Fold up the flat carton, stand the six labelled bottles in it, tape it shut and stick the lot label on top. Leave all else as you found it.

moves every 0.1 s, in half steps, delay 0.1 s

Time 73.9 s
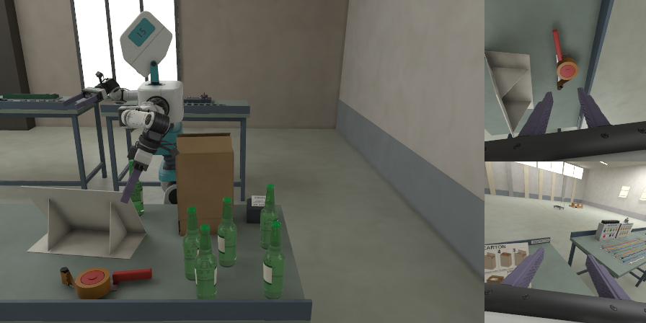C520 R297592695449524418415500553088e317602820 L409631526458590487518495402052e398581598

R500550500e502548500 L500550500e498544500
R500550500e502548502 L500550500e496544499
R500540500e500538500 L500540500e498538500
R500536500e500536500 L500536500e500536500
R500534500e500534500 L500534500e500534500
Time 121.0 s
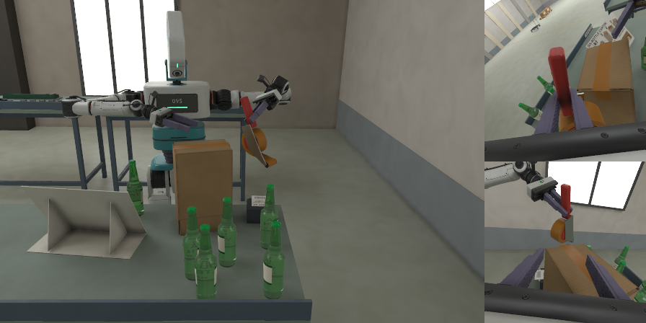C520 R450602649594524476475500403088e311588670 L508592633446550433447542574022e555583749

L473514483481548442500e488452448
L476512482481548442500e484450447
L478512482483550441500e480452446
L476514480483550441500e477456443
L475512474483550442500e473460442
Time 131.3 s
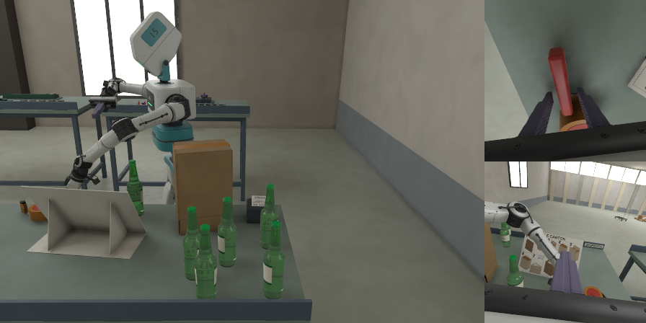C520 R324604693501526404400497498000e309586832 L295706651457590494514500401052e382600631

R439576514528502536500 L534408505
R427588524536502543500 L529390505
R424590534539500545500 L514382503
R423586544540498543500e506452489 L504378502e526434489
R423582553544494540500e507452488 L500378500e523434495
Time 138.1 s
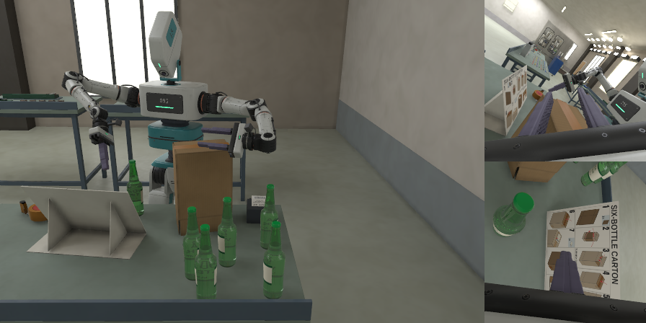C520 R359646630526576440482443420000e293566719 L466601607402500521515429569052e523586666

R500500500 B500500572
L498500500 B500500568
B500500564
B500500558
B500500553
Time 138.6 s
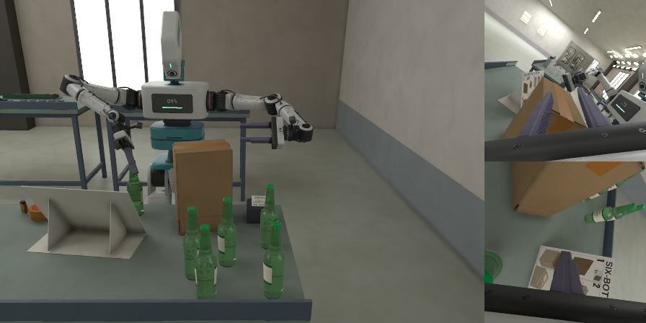C520 R395646619541576449505443418000e306566687 L503601626400500494496429570052e542586698

R498500500 B500500547
L498500498 B500500540
B500500533
R498500500 B500500526
B500500519
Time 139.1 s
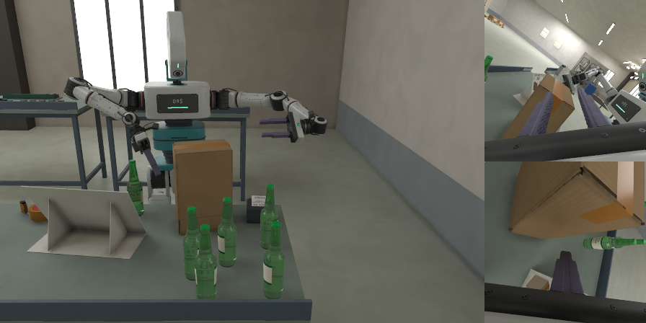C520 R418646617549576457519443420000e319566669 L524601642403500477484429569052e549586720

L498500499 B500500511
R498500501
hold
R498500499
hold
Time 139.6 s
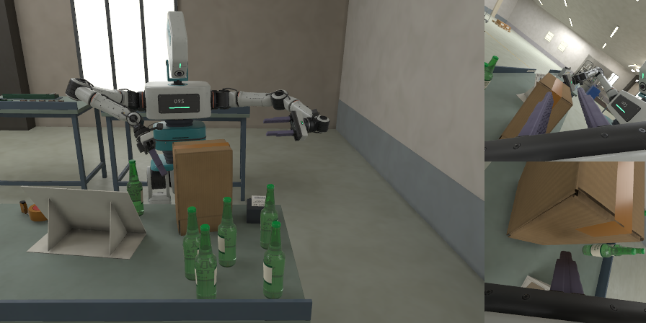C520 R422646617550576459522443421000e322566665 L527601646404500473481429568052e551586725

hold
hold
R500504500 L498504499500500500540
R496524501e494530494 L493524496499500502540
R493550502e491550489 L484550491499500502540
R505572506e506554481 L471582485501500504540
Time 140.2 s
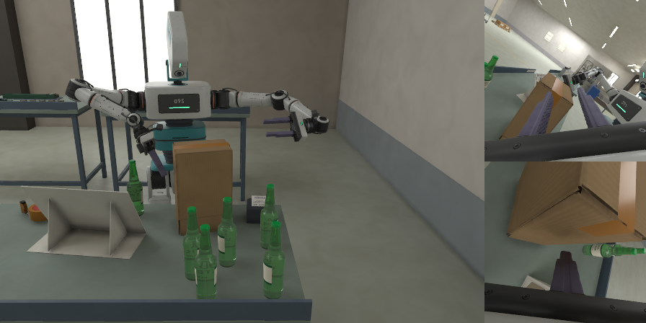C520 R422648617550576459522443421000e321569665 L527603646404499473482429568052e550587724

R520578510e520556475 L464604481500500506540
R528556511 L456614480499500504523
R525528508 L449612482
R513510506 L443608489501500498500
L441610494502500494500
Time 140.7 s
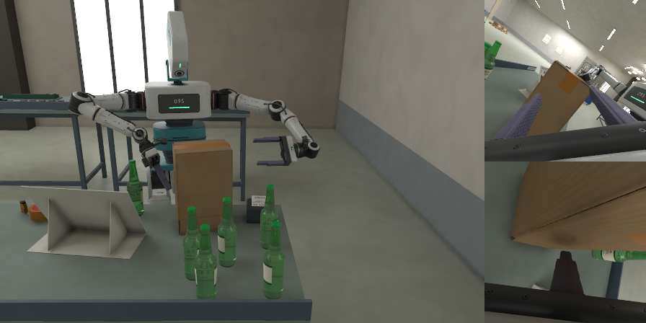C520 R427664619550576459522443421000e326581659 L514633641404496474485429569100e546602716

R500500500 L444612498502498492500
L448610499500498494500
L438590491
L428564482
L440532484
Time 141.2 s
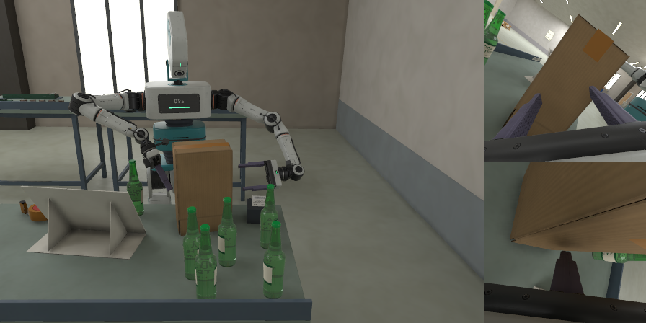C520 R427664619550576459522443421000e326581659 L500659640404499473482430569100e541612712

L462510488
R504500501 L479500494
R508500502 L487498496
R513500504 L489500495
R515500505 L487500496
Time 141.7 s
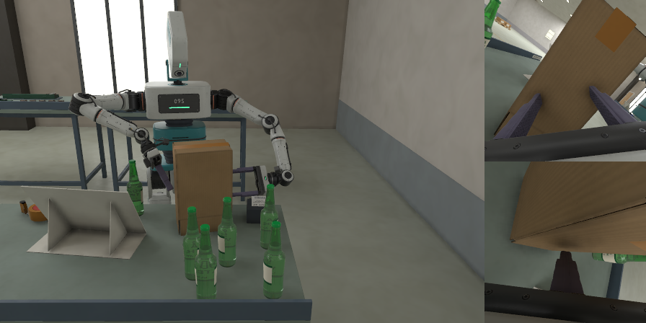C520 R428664620550576459522443421000e327582659 L489663637404499473481430568100e539614709

R513500504 L489500496
R515496505 L489498496
R515486507 L489488496
R515474507 L488476498504500501500e510476501
R512464508 L486464498513502504500e510466501
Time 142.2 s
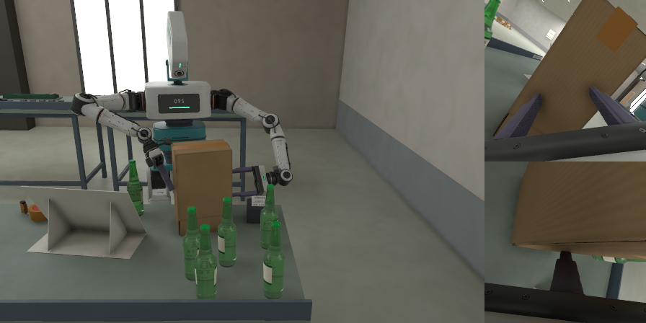C520 R429664620549577458521443421000e328581658 L488663637404500473480429568100e540613710

R512458508 L486458498526502510500
R514468509 L488468498543502515500
R515482507 L488480498555502519500
R513488506 L486486498561500521500
R513490506 L485488500563500521500
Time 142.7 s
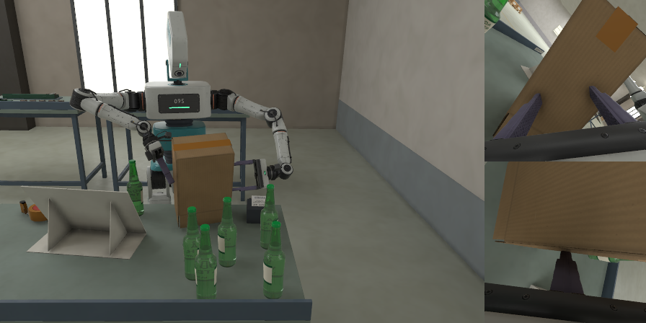C520 R429657620548577458521443421000e328576659 L488656637404502473487410542100e542605711

L488492498562502523500
L488496498562502523500
L486496498563502521500
L486494498561502521500
L486494498561500521500
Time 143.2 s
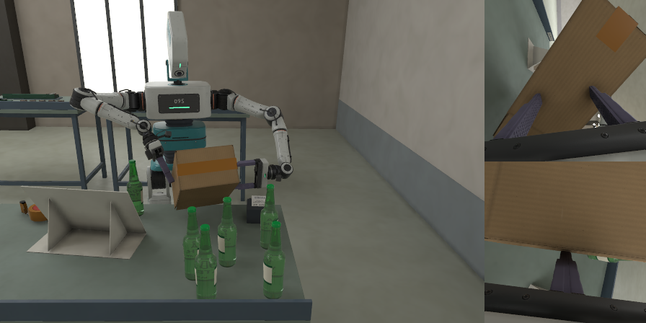C520 R429656620548577458521443421000e328576659 L488655637404501473503402483100e542603709

L486494498563500521500
L488494498563502521500
L486494498560502523500e496504499
L486496498560500523500e501510504
L488496498561500521500
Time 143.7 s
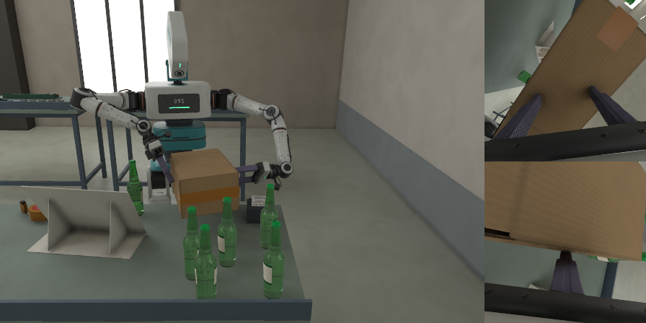C520 R429656620548577458521443421000e328576659 L488655637404501473519430431100e541602708

L488494498561502521500
L486494498563502521500e497504497
L486496498563500521500
L488496498561500521500
L486496498561500521500e499504498
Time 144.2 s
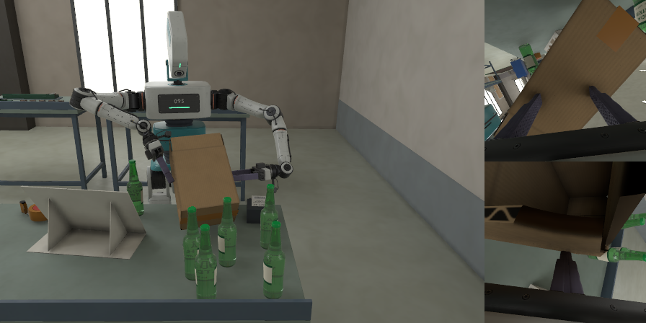C520 R429656620548577458521443421000e328576659 L488655637404502473527492404100e541602708

L487496496562500523500e497506497
R514500509 L488500498562500523500e495508494
R514504509 L488502498561502521500e495508496
R513508506 L486504498561502521500e494510494
R513514506 L486510498557500520500
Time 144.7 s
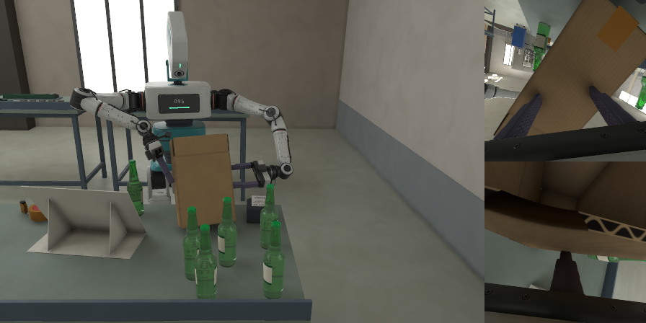C520 R429657620548577458521443421000e328577659 L488656637404501473524551418100e541604708

R514528509 L486528498538500514500
R514540509 L486538498
R515532507 L486530498503502505500
R513516506 L486514498
hold
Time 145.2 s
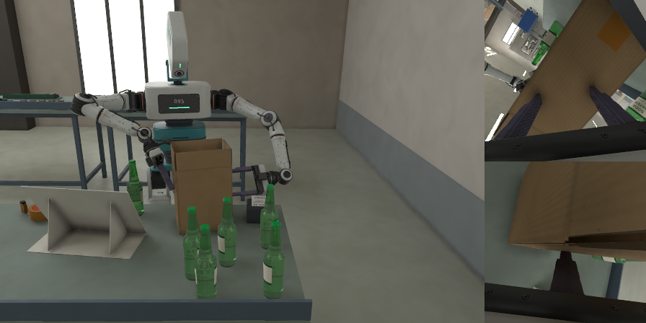C520 R429664620548577458521443421000e329582658 L488664637404501473520571432100e538609706

L486500498
hold
hold
R501496504501496498540e499492502 L502496501500500500460
R484494497501498498540e483488509 L519494506501498502460
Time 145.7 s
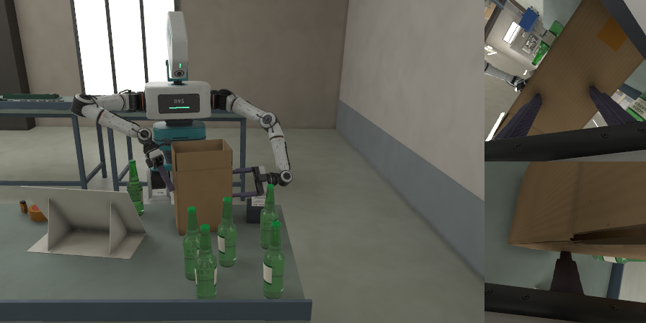C520 R429665620549577458521443421000e328583658 L488664637404500473519571432100e537610705

R449492482502510499540e463490520 L542490507508490509460
R419490477504520499540e445490529 L552486501518480518460e526510539
R400480478510530503540 L538478485525468529500
R385474479515540507534 L518476470529458536500
R380470482515544507500 L506472460530454539500
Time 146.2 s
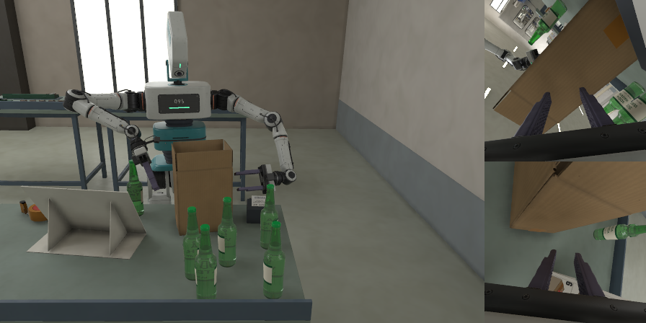C520 R407661615538580454504449414051e315578667 L497659634414488450517585450060e544610716

R377470485515544507500 L507470456530456539500e528496559
R376472487513544506500e445502550 L510464453528456540500e523498553
R376474487511546504500e446512553 L516464455528456540500
R376474489508548500500 L520462454529456540500
R376476489506548500500 L526460456531456541500
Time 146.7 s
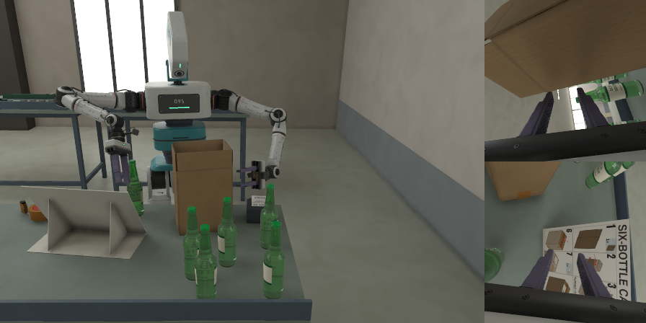C520 R376654612518586452472458414050e302578679 L500651623445481419499597477050e549609726

R376478489505550497500 L532460457531458543500
R378480490504550495500 L538460459531458543500
R381482493504550493500 L543462461531460543500
R385482494503550490500 L546462466529462540500e506472502
R390484496500548492500 L549464469529464540500
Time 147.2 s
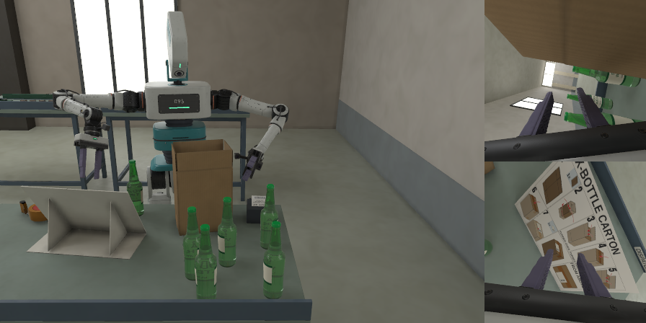C520 R340647610499588452430465438050e289585697 L511638611490497401461592501050e552604733

R392484496500546492500 L548468473531466541500
R394484499501546490500 L546472474531466541500
R393486501499546489500 L542474477534468540500
R393486501499546489500 L536478480536468540500
R389484501499548489500 L527482481535468542500
